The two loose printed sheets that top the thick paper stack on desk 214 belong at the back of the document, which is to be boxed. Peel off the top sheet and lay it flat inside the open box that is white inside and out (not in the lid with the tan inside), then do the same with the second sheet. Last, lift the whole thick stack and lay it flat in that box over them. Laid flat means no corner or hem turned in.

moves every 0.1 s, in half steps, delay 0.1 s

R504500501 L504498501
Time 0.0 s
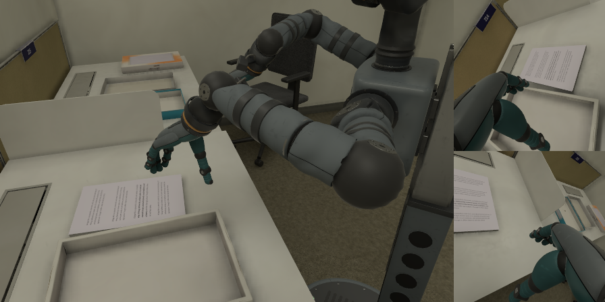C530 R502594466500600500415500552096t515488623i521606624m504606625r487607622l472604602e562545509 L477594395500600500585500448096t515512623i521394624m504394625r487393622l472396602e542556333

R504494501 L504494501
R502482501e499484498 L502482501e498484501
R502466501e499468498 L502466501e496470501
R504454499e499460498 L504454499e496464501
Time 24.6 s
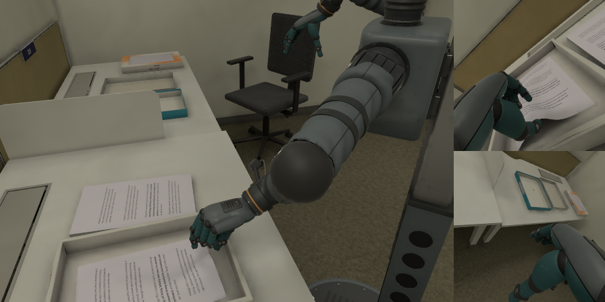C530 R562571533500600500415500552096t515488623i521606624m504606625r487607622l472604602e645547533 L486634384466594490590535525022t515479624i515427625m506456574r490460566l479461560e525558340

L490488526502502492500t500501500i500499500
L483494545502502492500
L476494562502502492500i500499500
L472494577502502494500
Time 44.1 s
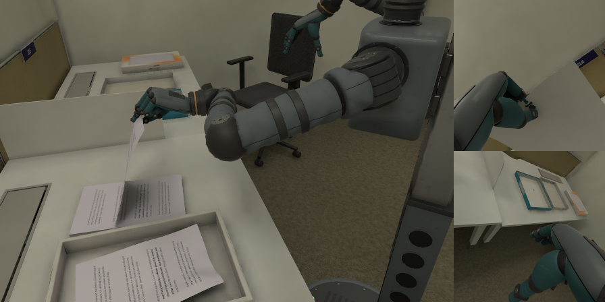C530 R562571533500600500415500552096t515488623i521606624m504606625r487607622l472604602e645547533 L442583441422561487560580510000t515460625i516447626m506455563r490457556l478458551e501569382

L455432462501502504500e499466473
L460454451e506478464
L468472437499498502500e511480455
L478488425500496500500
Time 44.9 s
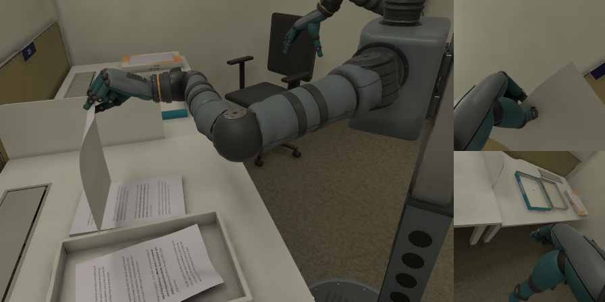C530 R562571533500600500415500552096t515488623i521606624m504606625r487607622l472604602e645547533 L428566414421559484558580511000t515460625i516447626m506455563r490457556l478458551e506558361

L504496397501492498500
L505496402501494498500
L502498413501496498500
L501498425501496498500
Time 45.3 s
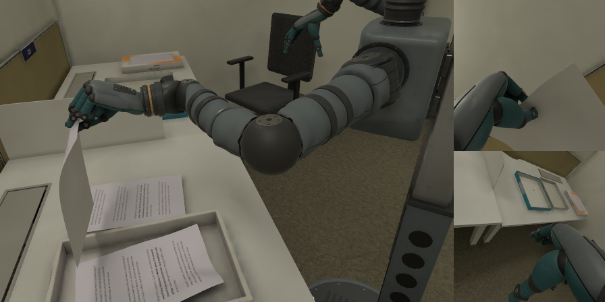C530 R562571533500600500415500552096t515488623i521606624m504606625r487607622l472604602e645547533 L428566391423561480559579515000t515460625i516447626m506455563r490457556l478458551e517554347

L497502439
L494508448
L494518455
L495526459
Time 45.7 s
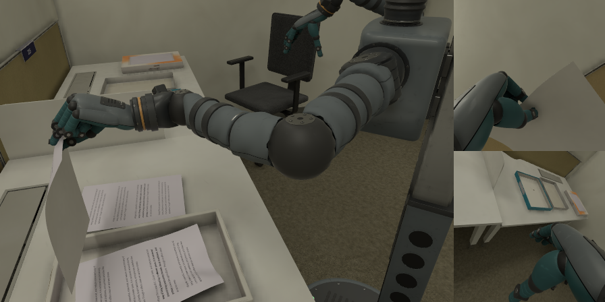C530 R562571533500600500415500552096t515488623i521606624m504606625r487607622l472604602e645547533 L427566377424562479560579516000t515460625i516447626m506455563r490457556l478458551e524551340

L497532468
L502536478
L510548488
L515556498
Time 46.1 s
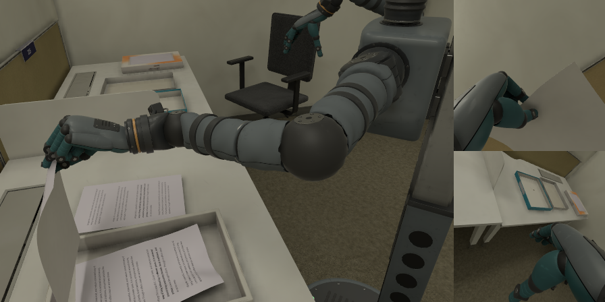C530 R562571533500600500415500552096t515488623i521606624m504606625r487607622l472604602e645547533 L426574369424562479559579516000t515460625i516447626m506455563r490457556l478458551e527550339

L526556505
L537548510501500498500
L555538512501500496500
L573532513502500494500
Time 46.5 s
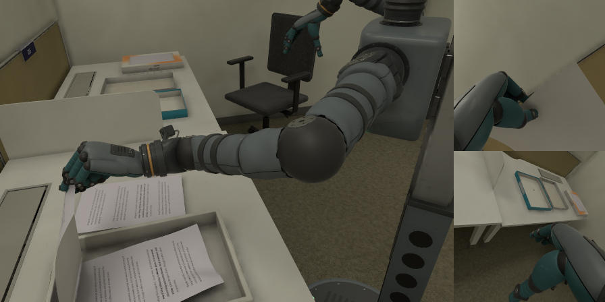C530 R562571533500600500415500552096t515488623i521606624m504606625r487607622l472604602e645547533 L433587370424562479560578516000t515460625i516447626m506455563r490457556l478458551e527550338

L579532516
L576538518
L576542518
L576546520
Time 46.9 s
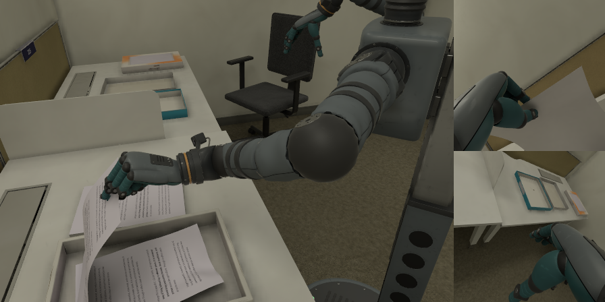C530 R562571533500600500415500553096t515488623i521606624m504606625r487607622l472604602e645547533 L447593373426564480561577517000t515460625i516447626m506455563r490457556l478458551e529549337

L572552518501500498500
L565558519
L562562518501498496500
L556566514502498494500
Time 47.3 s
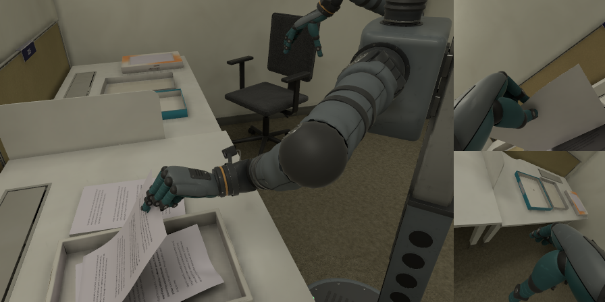C530 R562571533500600500415500552096t515488623i521606624m504606625r487607622l472604602e645547533 L465607378426564480562577517000t515460625i516447626m506455563r490457556l478458551e525556340

L552572513500500494500e473544528
L547576511500500494500e474550534
L538576511502500494500e479554536
L535580508502500494500e484554533
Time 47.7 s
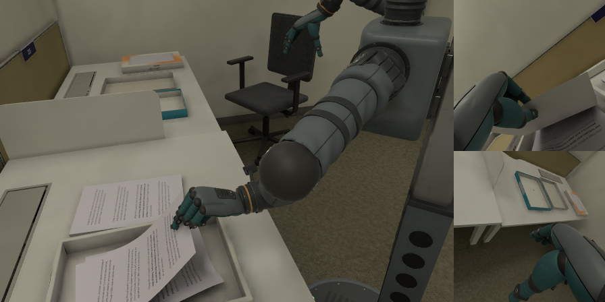C530 R562571533500600500415500552096t515488623i521606624m504606625r487607622l472604602e645547533 L475623381429568480565574518000t515460625i516447626m506455563r490457556l478458551e520567347

L527572506502500492500
L520562504503500488500
L512552501504500487500
L506544500504500485500
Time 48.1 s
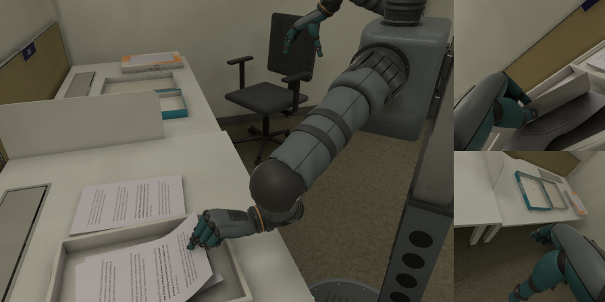C530 R562571533500600500415500553096t515488623i521606624m504606625r487607622l472604602e645547533 L480637383432571482569570519000t515460625i516447626m506455563r490457556l478458551e518574351

L504526501
hold
hold
hold
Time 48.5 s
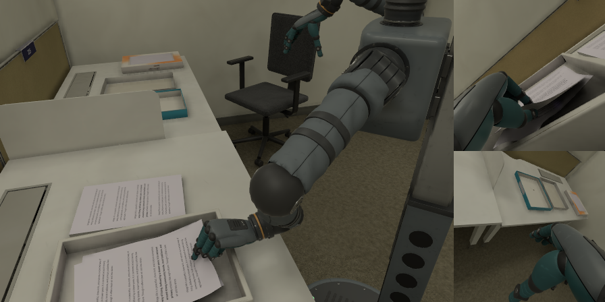C530 R562571533500600500415500552096t515488623i521606624m504606625r487607622l472604602e645547533 L481643383437576483574565520000t515460625i516447626m506455563r490457556l478458551e519576352

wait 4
Lt501488496i502513496m500500501r500500501
Lt500499498i500502498m500501505r500501502l500501501
Lt500511500i499489500m500499507r500502505l501502506
Lt500515499i499485499m500501509r500502508l500502505
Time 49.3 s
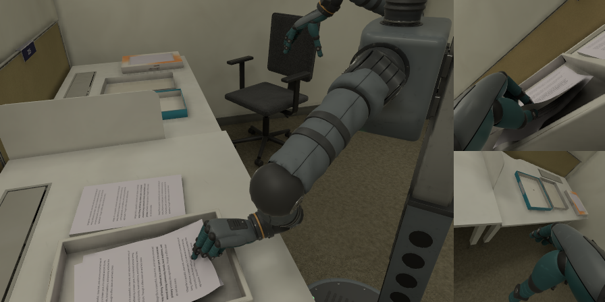C530 R562571533500600500415500552096t515488623i521606624m504606625r487607622l472604602e645547533 L481643383437576483574565520000t515461624i516446626m506456566r490458557l478459552e519576352

Lt500515500i499485500l500501503
Lt500507500i500493500m500501504r500501505l500500502
Li500498500r500500502
Lt500501500r500500501l501500502
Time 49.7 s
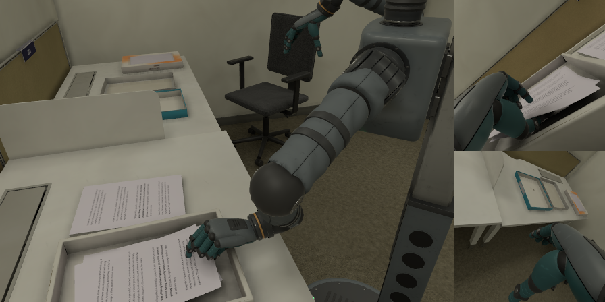C530 R562571533500600500415500552096t515488623i521606624m504606625r487607622l472604602e645547533 L481643383438576483574565520016t515475624i516431625m507457574r490460566l478461557e519575352

L508498500503500490500
L518496503505500476500l500500502
L519494506507500469500t500501500i500499500
L515494504508500471500l500500501
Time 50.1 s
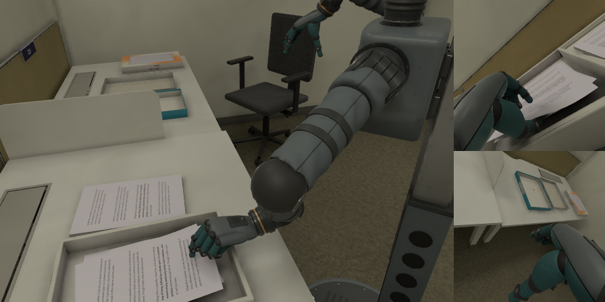C530 R562571533500600500415500552096t515488623i521606624m504606625r487607622l472604602e645547533 L484643384450585486582552522017t515476624i516431625m507457574r490460566l478461559e519570349

L510488501507500477500t500502500i500498500
L504476499505500483500
L500460500504500487500t500502500i500498500
L500448500503500488500i499498500
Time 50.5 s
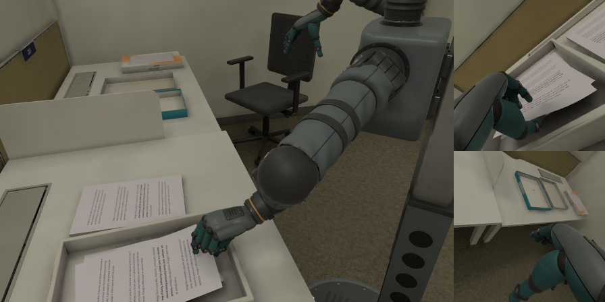C530 R562571533500600500415500553096t515488623i521606624m504606625r487607622l472604602e645547533 L486639384462592489589540524019t515477624i516429625m507456574r490460566l479461560e521564345

L499454502503500490500t500502500
L496472507503500490500
L490486520503502490500i500499500
L485492539502502492500
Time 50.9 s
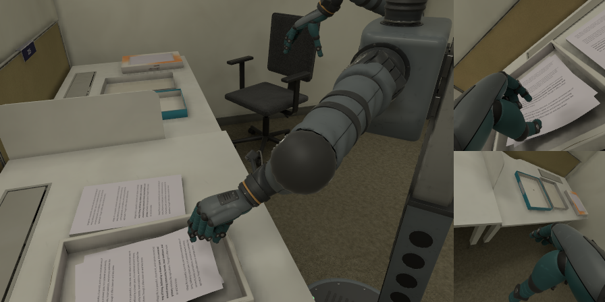C530 R562571533500600500415500552096t515488623i521606624m504606625r487607622l472604602e644547533 L485631387470595492592531525022t515479624i515428625m507456574r490460566l479461560e524556341

L478494556502502492500
L474494569502502492500
L471494581502504492500t500501500i500499500e454530553
L466494590502504492500e448528564
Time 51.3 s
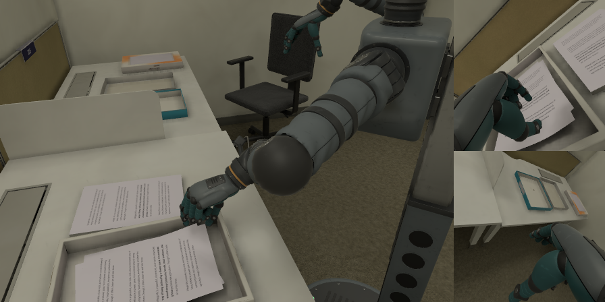C530 R562571533500600500415500552096t515488623i521606624m504606625r487607622l472604602e644547533 L480630399475597494594525524023t515479624i515427625m507456574r490460566l479461560e519561346

L460494595502504494500e450528573
L459496599502504492500e455528579
L460496597502504492500e460522580
L458496594502504492500e466516582
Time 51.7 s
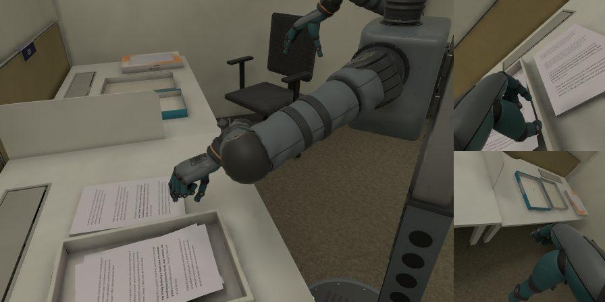C530 R562571533500600500415500553096t515488623i521606624m504606625r487607622l472604602e645547533 L471630421482598495596519521024t515480624i515426625m507456574r490460566l479461560e508567361

L456496587502504492500t500501500e472508577
L457496577502504492500
L458496565504502493500t500501500i500499500
L461498549504502493500
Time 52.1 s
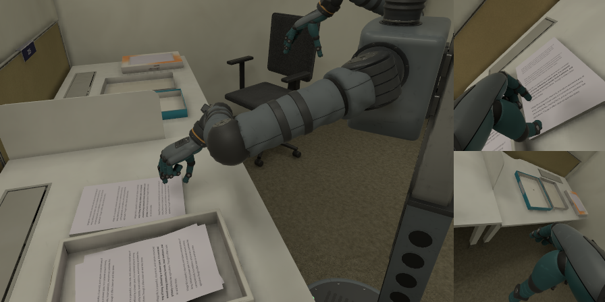C530 R562571534500600500415500553096t515488623i521606624m504606625r487607622l472604602e645547533 L461629440488599497597512519024t515481624i515426625m507456574r490460566l479461560e502569379

L462506531502502492500t500503500i500497500
L461518512502500492500
L459532497503500490500t500505500i500495500
L456546485503500490500
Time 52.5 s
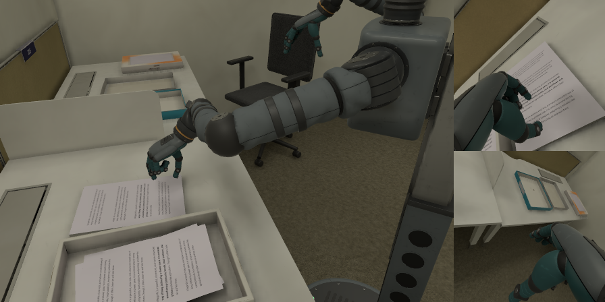C530 R562571534500600500415500552096t515488623i521606624m504606625r487607622l472604602e645547533 L453632446495600499598505518028t515483624i515423625m507456574r490460566l479461560e500570387

L467540484502500492500
L486520490
hold
hold
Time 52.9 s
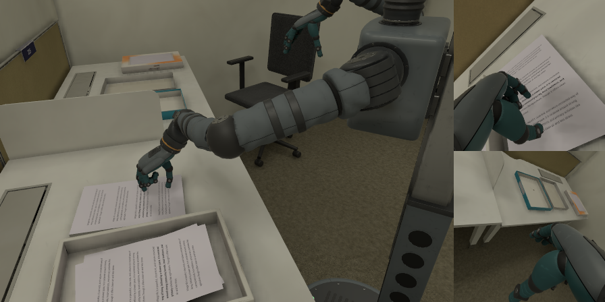C530 R562571533500600500415500552096t515488623i521606624m504606625r487607622l472604602e645547533 L447639444500600499598500518033t515486624i515420625m507456574r490460566l479461560e501573389

hold
hold
L459510490
L420520483
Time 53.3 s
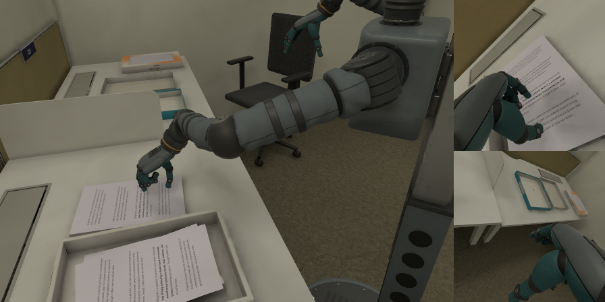C530 R563571533500600500415500553096t515488623i521606624m504606625r487607622l472604602e645547533 L443640443500600499598500518033t515486624i515420625m507456574r490460566l479461560e501573391

L421524484
L443522488
L469522493
L491522495
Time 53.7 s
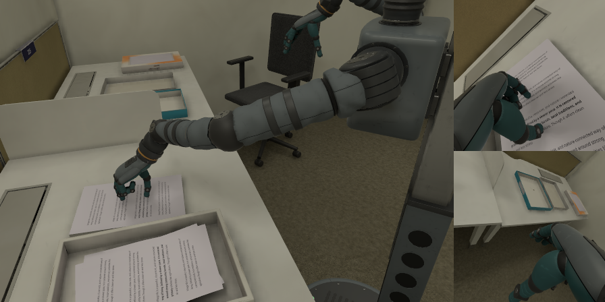C530 R562571534500600500415500552096t515488623i521606624m504606625r487607622l472604602e645547533 L430644441501600499598500518033t515486624i515420625m507456574r490460566l479461560e501574399

L507516498
L515510500
L526510505
L539510509501502498500t501503501e499500481
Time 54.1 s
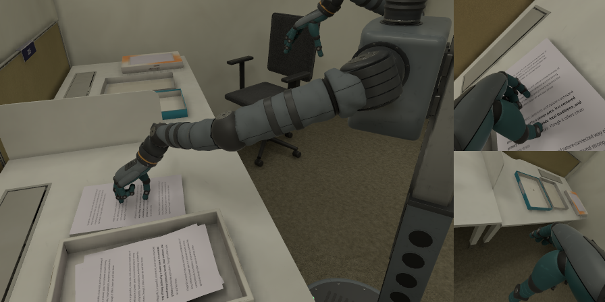C530 R563571533500600500415500553096t515488623i521606624m504606625r487607622l472604602e645547533 L431646441499600500598501518032t514484624i515417625m507456574r490460566l479461560e502576401

L553510517501508498500i500504500e496498476
L563510526501512498500t501506501
L576510534501514498500
R501498498 L585510539498518499500t501508501i501503500
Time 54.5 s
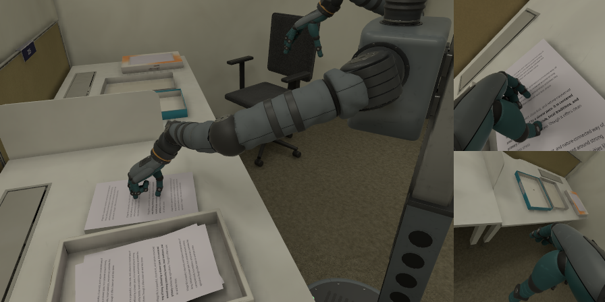C530 R562571533500600500415500553096t515488623i521606624m504606625r487607622l472604602e645547533 L443646447499600500599501511029t514482624i514420625m507456574r490460566l479461560e502575394

L590510542498520499500t501509501i501502500
L595510546501522498500t502510501i501500500
L599510547501522498500t502510500
L599510547498522499500i500498500e504510514
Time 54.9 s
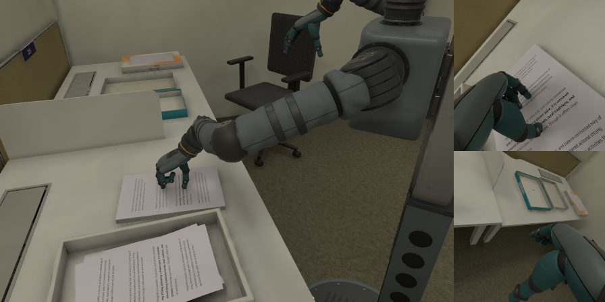C530 R562571533500600500415500553096t515488623i521606624m504606625r487607622l472604602e645547533 L460646456499600500600501497031t514485625i516421625m507456574r490460566l479461560e502577392

L597510546498522499500t503508500e504510522
L593510545501520498500e507516525
L588510540501518498500e509518526
L584510534500514500500t504506500i500499500e509516527
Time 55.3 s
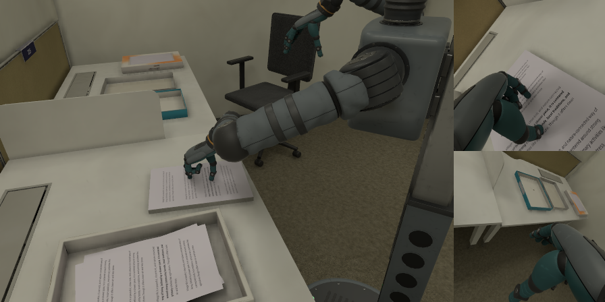C530 R562571533500600500415500552096t515488623i521606624m504606625r487607622l472604602e645547533 L478646466500600500598500482034t514488624i515420625m507456574r490460566l479461560e503579396

L571510527500510500500
L561510520
L551510512t503505500
L540506505500502500500i499499500
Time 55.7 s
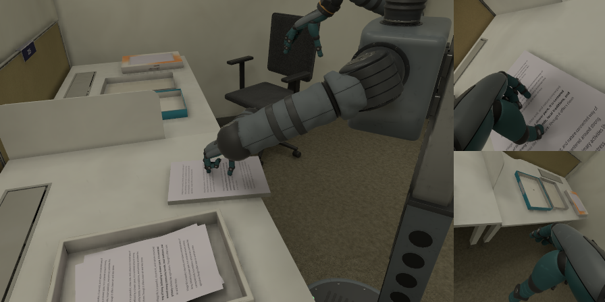C530 R562571534500600500415500552096t515488623i521606624m504606625r487607622l472604602e645547533 L492646472499600500597501476035t515488624i515420625m507456574r490460566l479461560e504581401

L529494500501502502500t503505501
L520478495502500507500
L528466489504500514500t500500501
L544468484505500520500t498495500i501500500
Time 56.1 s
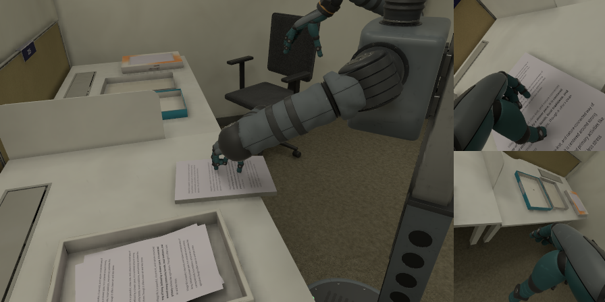C530 R562571534500600500415500553096t515488623i521606624m504606625r487607622l472604602e645547533 L497643473496600501597505475040t518493625i514419625m507456574r490460566l479461560e505582402

L571476477505500524500e512516516
L589480473507500527500t498496499e521526529
L564486479505500518500
hold
